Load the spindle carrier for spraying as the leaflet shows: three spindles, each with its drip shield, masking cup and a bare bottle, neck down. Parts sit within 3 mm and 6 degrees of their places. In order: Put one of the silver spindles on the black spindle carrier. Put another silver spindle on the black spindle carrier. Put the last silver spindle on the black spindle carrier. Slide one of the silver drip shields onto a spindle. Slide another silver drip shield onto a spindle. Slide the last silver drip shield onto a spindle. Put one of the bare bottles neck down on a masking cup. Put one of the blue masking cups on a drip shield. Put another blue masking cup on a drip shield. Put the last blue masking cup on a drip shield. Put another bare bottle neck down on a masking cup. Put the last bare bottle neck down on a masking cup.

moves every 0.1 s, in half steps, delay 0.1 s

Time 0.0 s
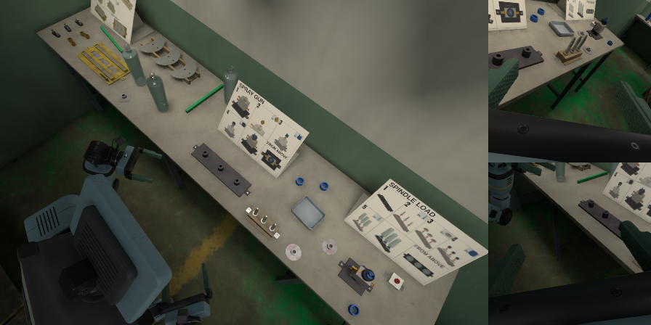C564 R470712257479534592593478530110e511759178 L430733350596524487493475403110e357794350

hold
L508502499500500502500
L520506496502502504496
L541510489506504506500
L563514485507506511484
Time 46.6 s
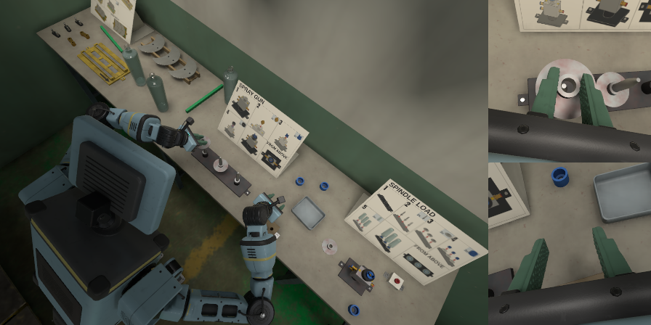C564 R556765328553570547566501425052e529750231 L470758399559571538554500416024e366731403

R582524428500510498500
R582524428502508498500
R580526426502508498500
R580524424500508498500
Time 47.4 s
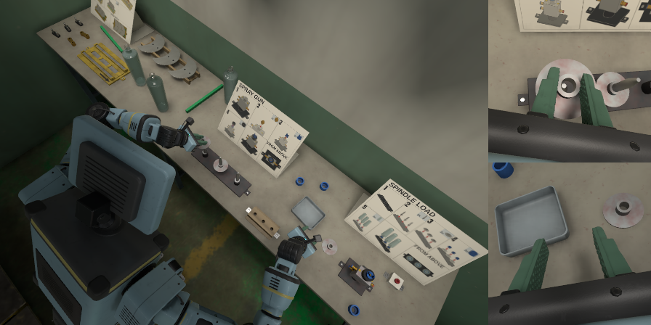C564 R593776296560568541556500417052e524746207 L470758399559571538554500416024e366731403

R578538450500504498500e500508502
R575544466e505516518
R561542485500502500500
R546536500
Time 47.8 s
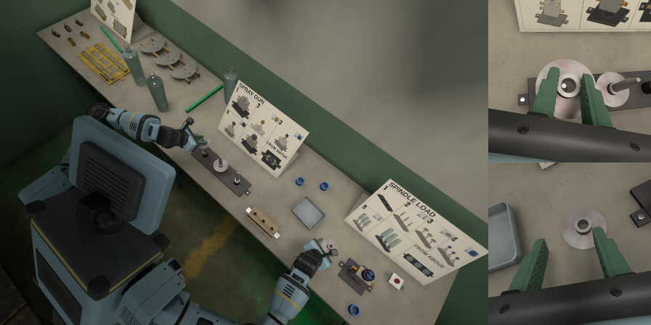C564 R610784286562568540554500416052e524746207 L470758399559571538554500416024e366731403

R528526506
R515516507
R506506504
hold
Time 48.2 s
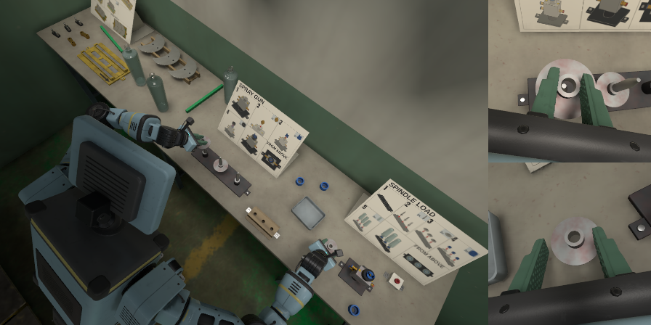C564 R615789287562568540554500416052e525750213 L470758399559571538554500416024e366731403

hold
R502504500 L500502502
R506508500500500498500 L502504504
R510516501 L504508504500502500500
R514520503500502498490 L504512504
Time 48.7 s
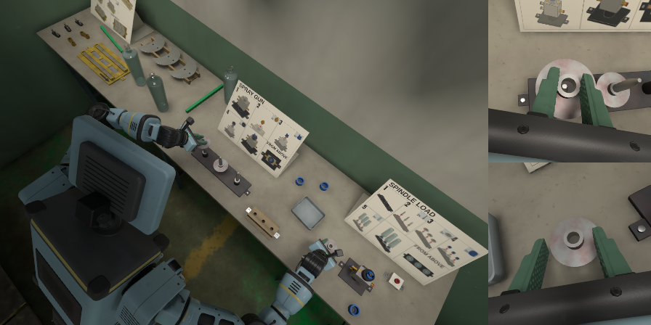C564 R616790287562567540554500416052e525750214 L470758399559571538555500416024e366731403

R516522505 L502518504
R515520507500500500497 L502526502
R512512505 L500532502
R506506504500500500460 L500536500
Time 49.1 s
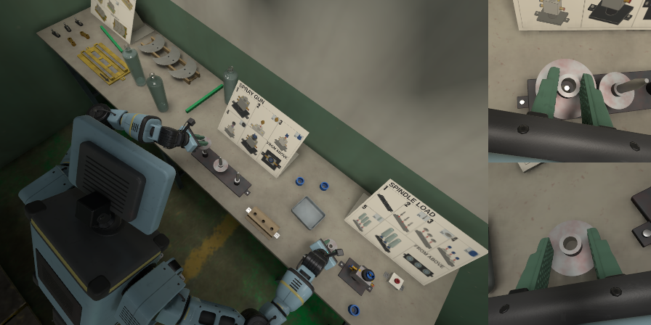C564 R619795288563567540554500416041e526753218 L470762400559571538554500416024e365733403

L500544500
R502500500 L500548500
L500552500
L500552500e500520498
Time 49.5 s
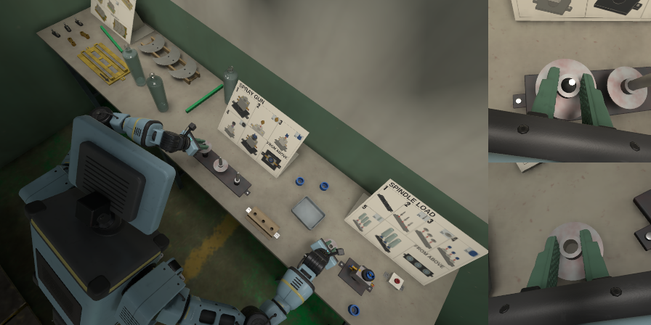C564 R620795289563567540554500416025e526753219 L471771400559571538554500416024e365739403

L500544500
L498532500
L498520500
L500510500500500500522
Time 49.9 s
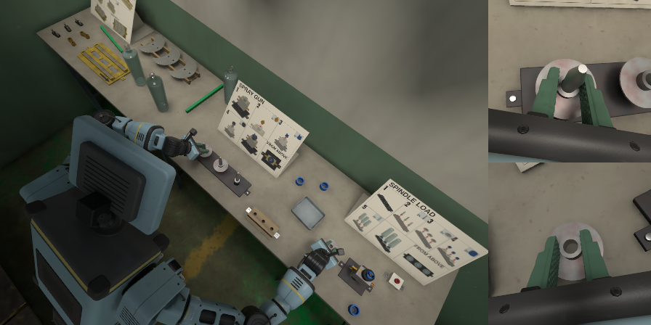C564 R620795289563567540554500416025e526753219 L470781400559571538554500416024e365743403

hold
hold
hold
hold
